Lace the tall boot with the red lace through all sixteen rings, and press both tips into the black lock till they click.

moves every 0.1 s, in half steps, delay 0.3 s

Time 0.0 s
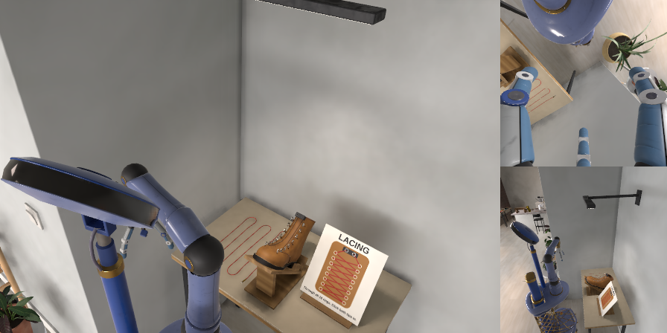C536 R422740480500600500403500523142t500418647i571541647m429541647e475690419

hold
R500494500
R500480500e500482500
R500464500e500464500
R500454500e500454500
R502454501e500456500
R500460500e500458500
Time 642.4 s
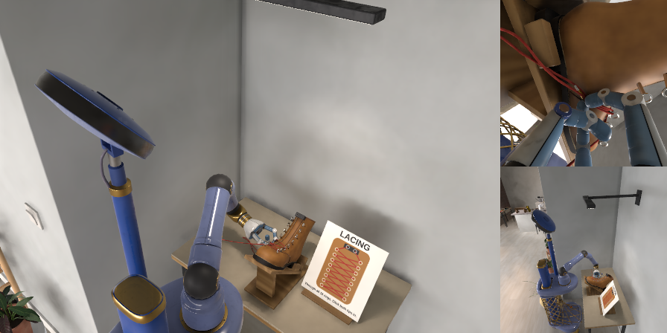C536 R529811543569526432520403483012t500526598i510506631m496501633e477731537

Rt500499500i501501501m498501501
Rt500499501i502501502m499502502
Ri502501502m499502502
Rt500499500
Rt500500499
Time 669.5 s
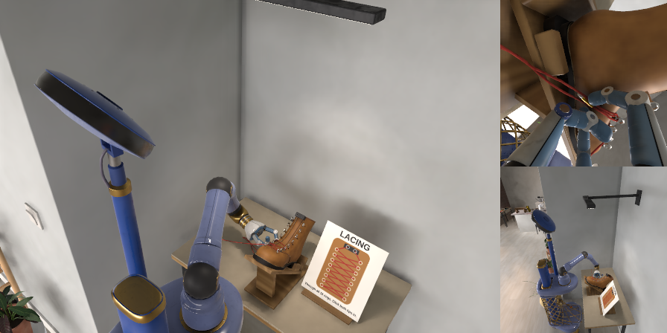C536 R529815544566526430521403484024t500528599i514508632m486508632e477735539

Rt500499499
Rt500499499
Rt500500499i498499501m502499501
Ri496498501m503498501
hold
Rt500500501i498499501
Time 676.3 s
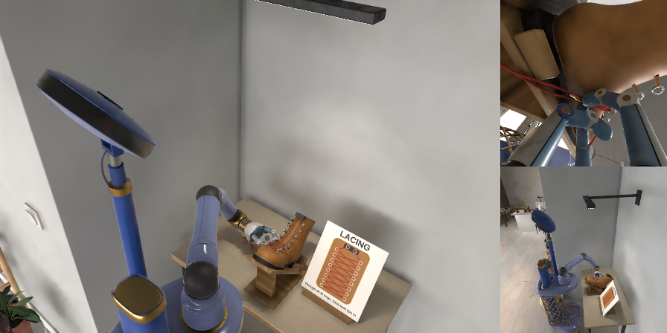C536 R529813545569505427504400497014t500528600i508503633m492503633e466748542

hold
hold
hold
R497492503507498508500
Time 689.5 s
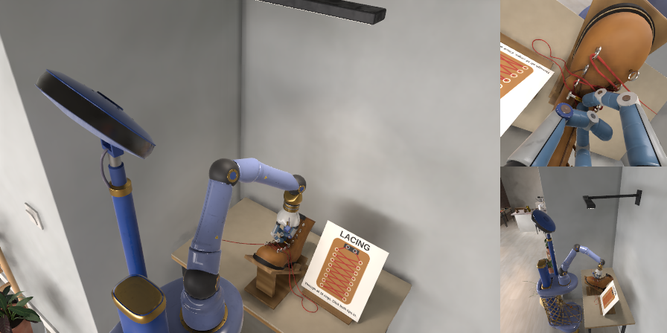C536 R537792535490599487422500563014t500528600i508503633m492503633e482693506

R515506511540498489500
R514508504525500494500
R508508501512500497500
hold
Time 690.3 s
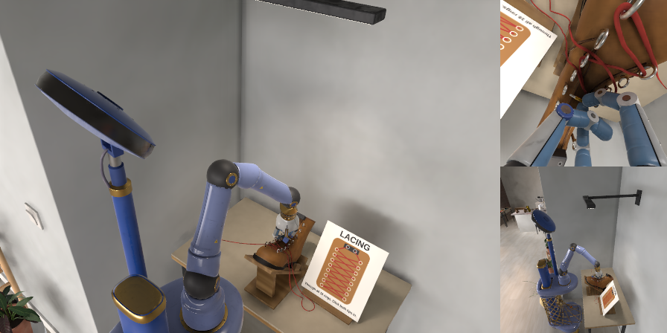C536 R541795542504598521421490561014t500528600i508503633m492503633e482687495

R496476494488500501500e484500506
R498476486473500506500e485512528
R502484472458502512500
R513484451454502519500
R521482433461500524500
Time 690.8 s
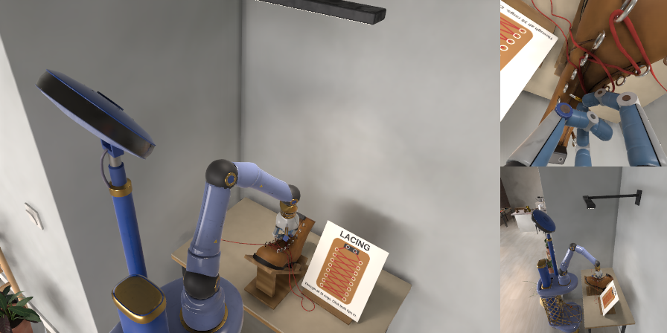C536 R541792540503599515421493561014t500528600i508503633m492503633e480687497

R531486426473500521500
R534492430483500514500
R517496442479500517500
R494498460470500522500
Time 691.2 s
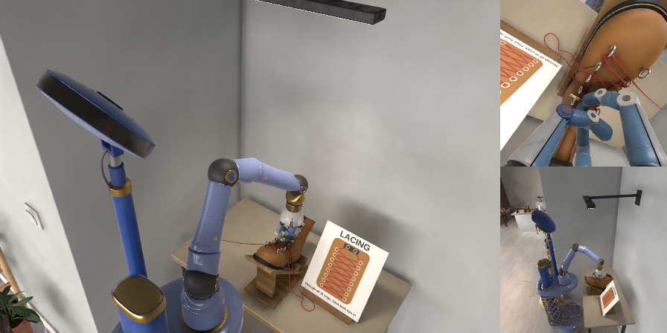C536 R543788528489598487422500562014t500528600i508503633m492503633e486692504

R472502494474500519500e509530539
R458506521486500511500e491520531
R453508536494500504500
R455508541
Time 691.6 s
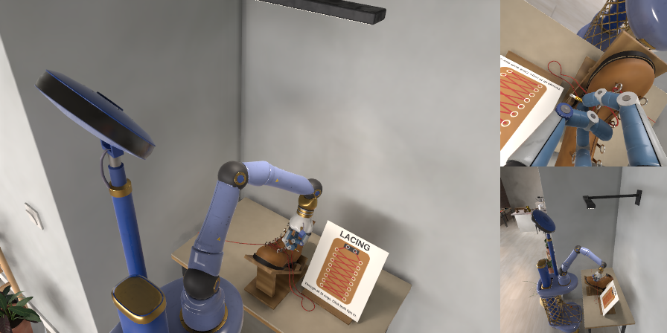C536 R545787518477593471422500562014t500528600i508503633m492503633e491697508

R461508544503500497500
R470510542511500494500
R491512540523500484500
R512514541533500475500
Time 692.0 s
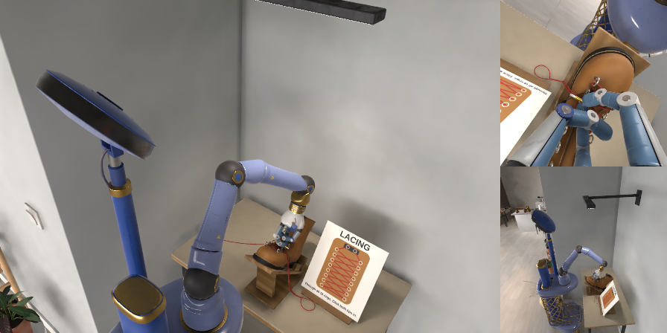C536 R534789526475591467422501562014t500528600i508503633m492503633e486698511

R523512541537500471500
R527508538542500471500
R524506529546500475500
R520506518548500482500e499466445
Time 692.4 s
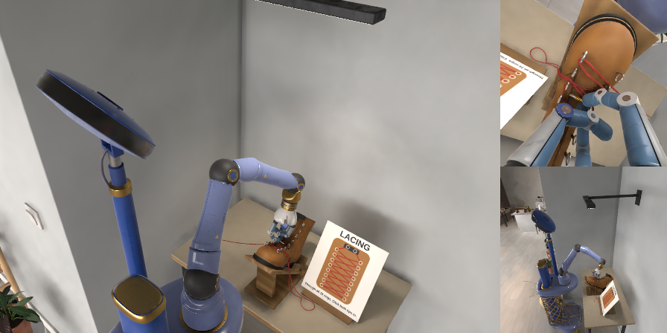C536 R535792535487598484422500562014t500528600i508503633m492503633e481693506

R517506510537500490500e506480461
R514510504522500495500
hold
hold
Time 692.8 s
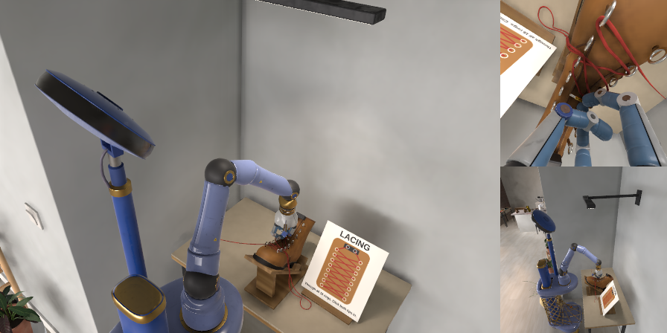C536 R540794541502599515422492562014t500528600i508503633m492503633e481687497

hold
hold
R503504499
R506508496
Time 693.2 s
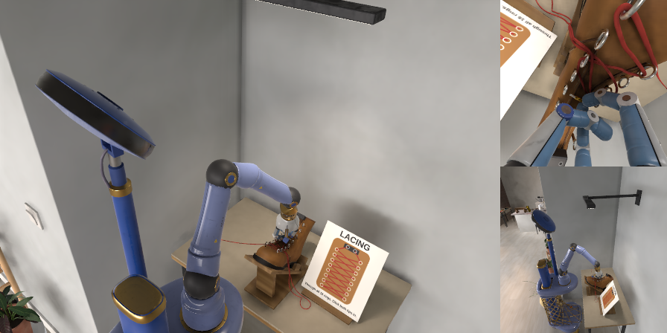C536 R541795542503598521421490561014t500528600i508503633m492503633e482687495

R509508495
R509504495
R506502496
R506502496
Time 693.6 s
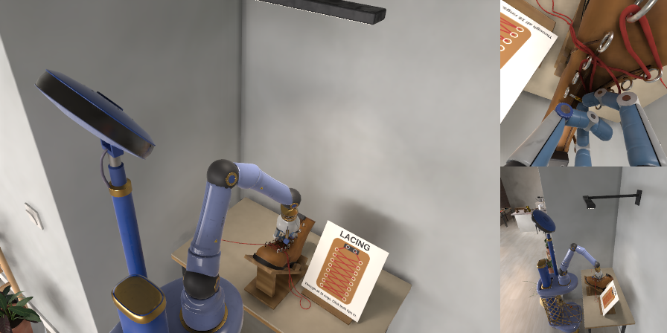C536 R542796541503598521421490561014t500528600i508503633m492503633e483687496

R504500495
R502498495
R504498495
R505500498
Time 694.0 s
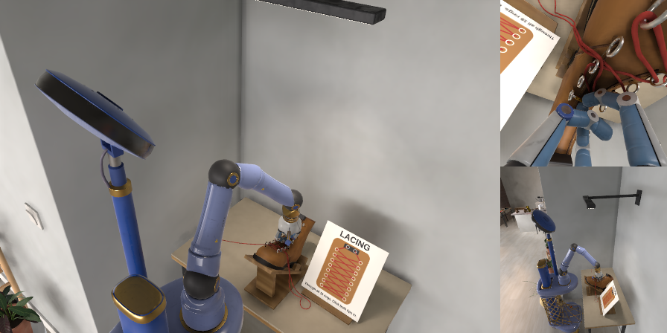C536 R544797540503598521421490561014t500528600i508503633m492503633e484688496

R505502498
R507502494
R508502493
R510502493
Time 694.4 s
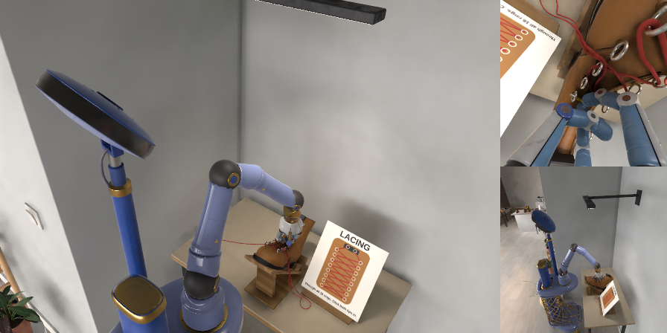C536 R545797539503598521421490561014t500528600i508503633m492503633e484688496

R509502495
R506500496
R503500497
Rt500499499
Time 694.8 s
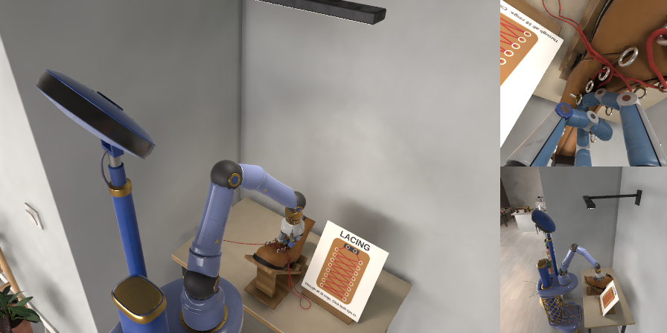C536 R546797538503598521421489561014t500528600i508503633m492503633e485688496

Ri497499498
hold
Rt500499501
Rt500499500m503499498
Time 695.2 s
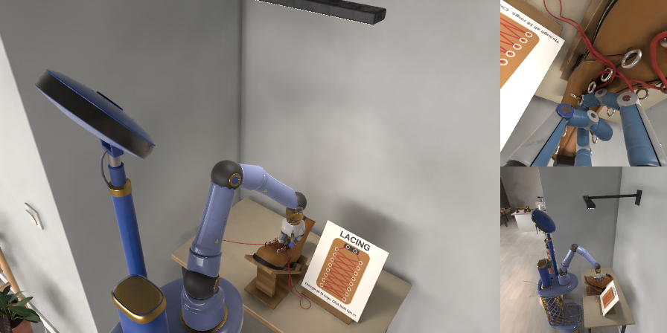C536 R547797538504598521421490561013t500527599i508503633m492503633e486688496

hold
Rt500500499i498499499
hold
hold
Ri502501501m498501501
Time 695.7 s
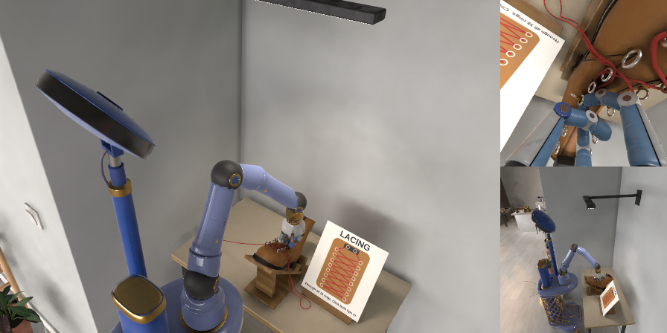C536 R547797538504598521421490561013t500526599i508503633m492503633e486688496

Rt500499501i501501500m499501500
Rt500499500i501501501m499501501
R500502500i502501501m498502501
Rt500500499
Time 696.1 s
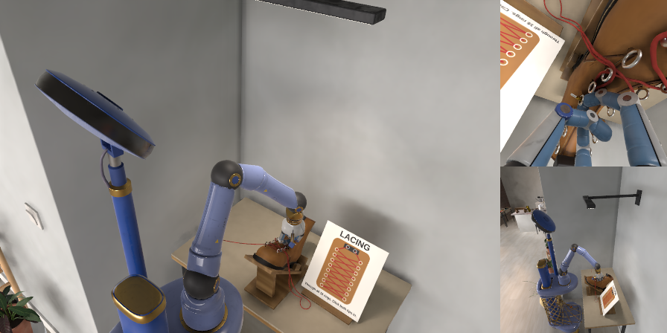C536 R547797538504598521421490561014t500527599i508504634m491504633e486688496

Ri502501501m498501501
Rt500501498i502501501m498501501
Rt500501499i502501501
Rt500501500i502501501m498501501
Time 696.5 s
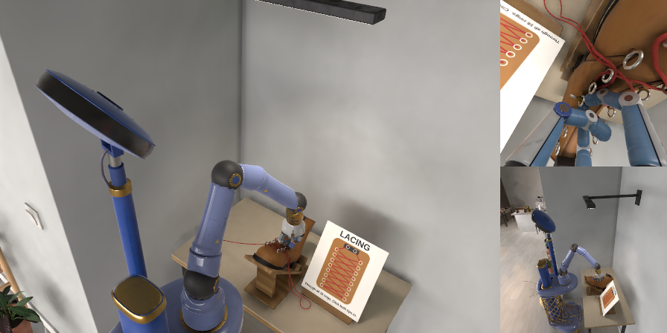C536 R547797538504598521421490561017t500526598i510505635m490505634e486688496

Rt500501501i502501501
Ri502501501m498501501
Rt500499500i502501501m498502501
Rt500499501i502501501
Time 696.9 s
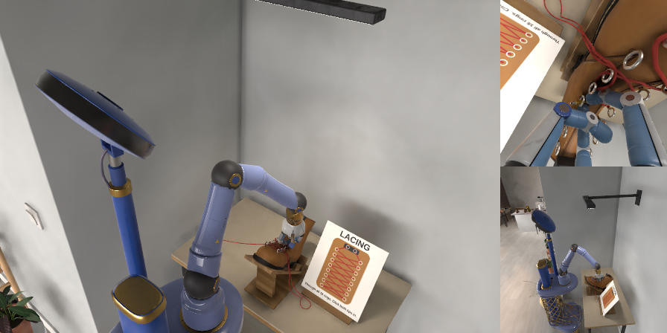C536 R547797538504598521421490561019t500527598i512506635m489506635e486688496

R501492498i502501501
R500480496t500499500i502501501
R498470495i502501501m498501501
R498468495t500500499i502502501m498501501
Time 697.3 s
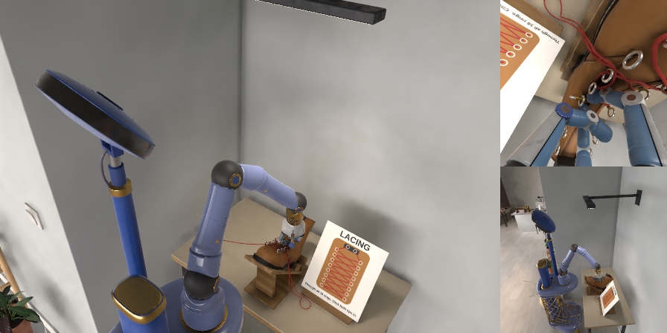C536 R547797538503598521421490561021t500527598i514507636m488507635e486688496

R498478495t500501499
R499490497i502502501m498501501
Rt500501500m498501501
Rt500501501i502501501m498501501
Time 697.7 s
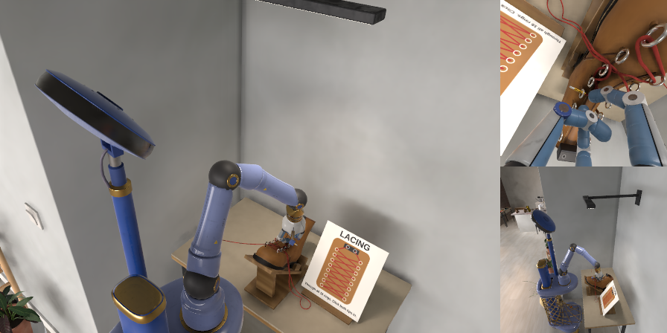C536 R546791537504598521421490561024t500526598i516509637m486508636e484686492

Ri502501501m498501501
R501500498t500499501i502501501m498501501
Ri502501501m498501501
Ri502501501m498501501
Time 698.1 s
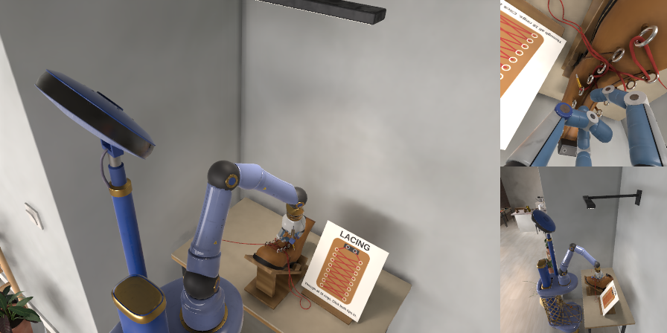C536 R546791537504598521421490561028t500527598i518510638m484509637e483686492

Ri502501501m498501501
Rt500500499i502501501m498501501
Ri502501501m498501501
Ri502501501m498501501
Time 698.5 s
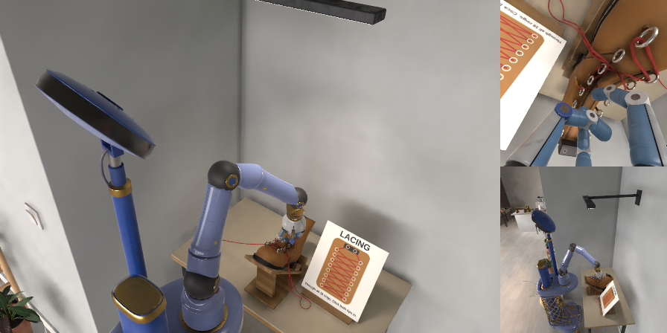C536 R546791536504598521421490561030t500526599i520511639m482510638e483686492

Ri502501501m498501501
Rt500501501i502501501m498501501
Ri502501501m498501501
Ri502501501m498501501
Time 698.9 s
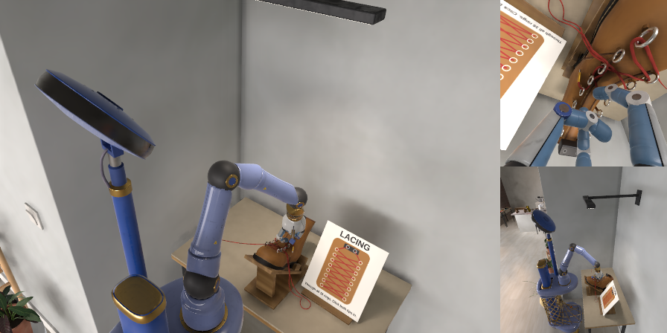C536 R546791536504598521421490561034t500526598i522512641m480511639e483686492

Rt500501501i502501501m498501501
Ri502501501m498501501
Ri502501501m498501501
Rt500501501i502501501m498501501
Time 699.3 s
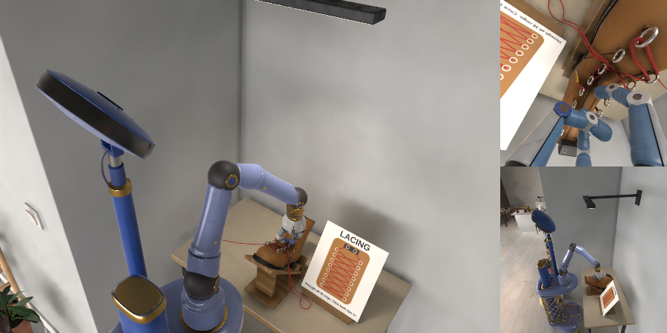C536 R546791536504598521421490561037t500527599i524513641m478512640e483686492

Rt500500501i502501501m498502501
Ri502501501
Ri502501501m498501501
Rt500500501i502501501m498501501
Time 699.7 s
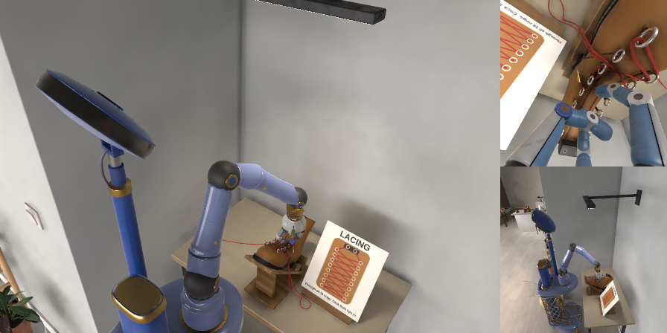C536 R546791536504598521421490561041t500528600i526515643m476513641e483686492

Rt500500502i502501501m498501501
Rt500500501i502502501m498501501
Ri502502501m498501501
Ri502501501m498501501
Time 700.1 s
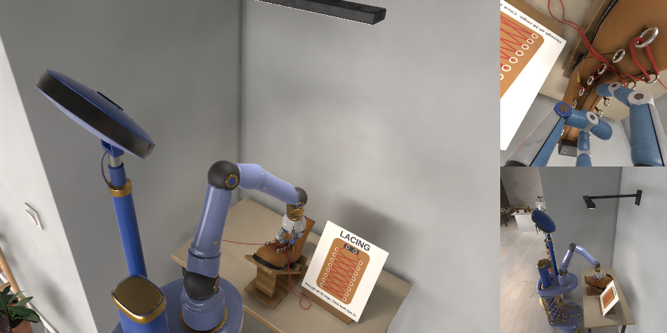C536 R546791536504598521421490561044t500528601i528516644m474515642e483686492

Ri502501501m498501501
Ri502501501m498501501
Ri502501501m498501501
Rt500500501i502501501m498501501
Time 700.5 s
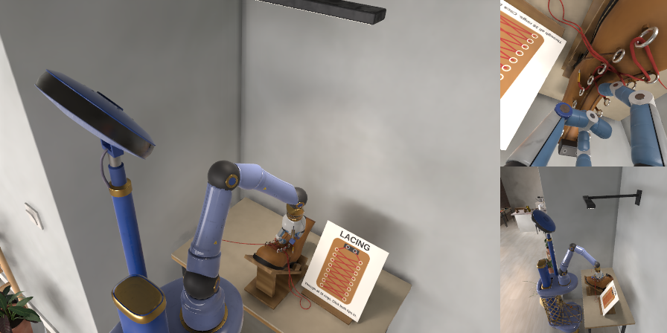C536 R546791536504598521421490561047t500528602i530517645m472516644e483686492

Ri502501501m498501501
Ri502501500m498501500
Ri502501501m498501501
Ri502501501m498501501
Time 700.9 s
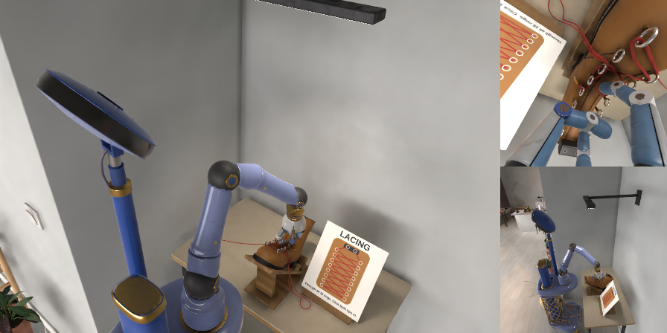C536 R546791536504598521421490561050t500528603i532519646m470517645e483686492

Ri502501501m498501501
Ri502501500m498501501
Rm498501501
hold
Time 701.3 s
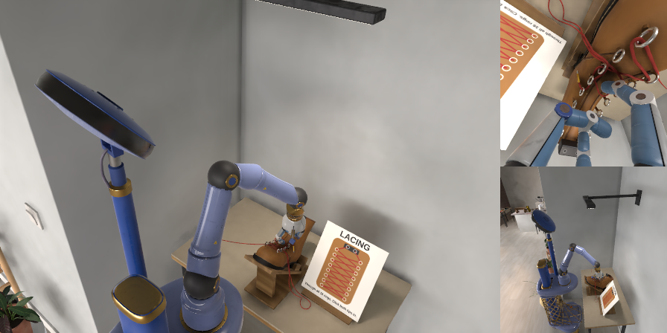C536 R546791536504598521421490561054t500528603i534520647m468519646e483686492

Ri501501500m498501501
Rt500492509i501500497m498501497
R508500497505498513500t500466526i496497491m503498491
R517502492513498530500t500455528i492495486m507496486
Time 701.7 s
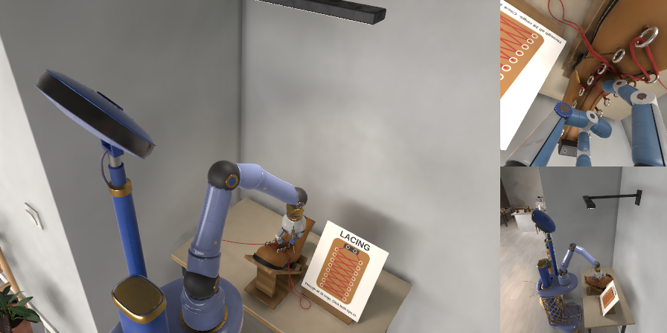C536 R546791536504598521421490561056t500528603i536521647m466519647e483686492

R528506486523498547500i491495489m508496489
R532510482529498561500t500481507i491495493m508495493e617560522
R532518482535494568500i491495498m509495498e639582518
R529530484540492568500i491495499m510494499e645602504
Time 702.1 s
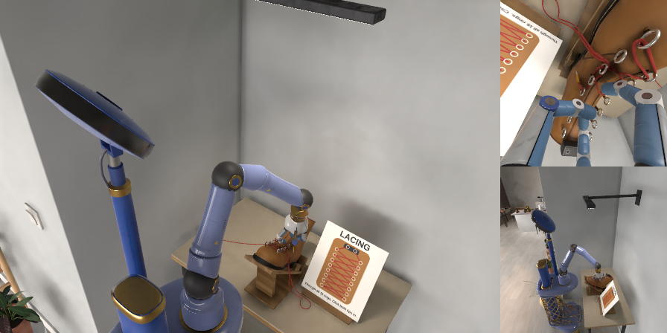C536 R549791535485594529425470558035t500488631i528516635m472516635e494689494

R522542486540492566500i499500499m501500499
R516548490540492562500t500504498i497498497m503499497
R510540493534494551500t500500501i497498500m503498500e602608458
R507528494524498535500t500499500i497498501m503498501e571578455
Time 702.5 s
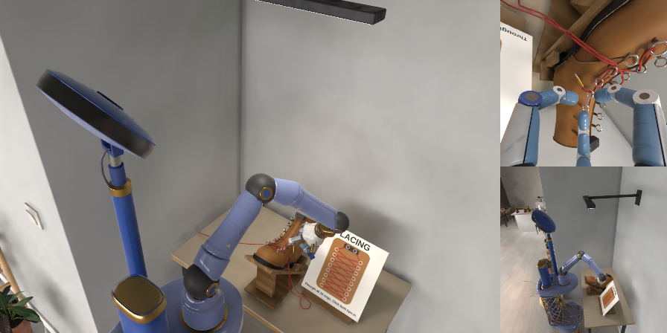C536 R553795532447571546444430544026t500482632i520511633m481511633e522710496

R502514495513500519500t500498501i497499502e535542470
Rt500501500i499500500m501500500e514516489
Rt500504498i495498497m504497497
Rt500500499i499499500m501499500
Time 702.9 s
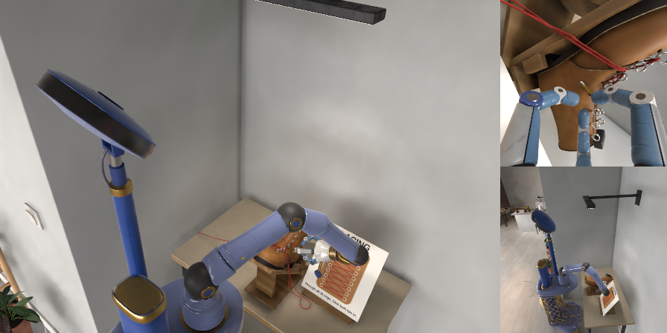C536 R555801531427541555468409526022t500483632i517510632m483510632e538727488

R500500500t500501499i496497499m504498499
Rt500497502i501500502m500500502
Rt500498501
hold
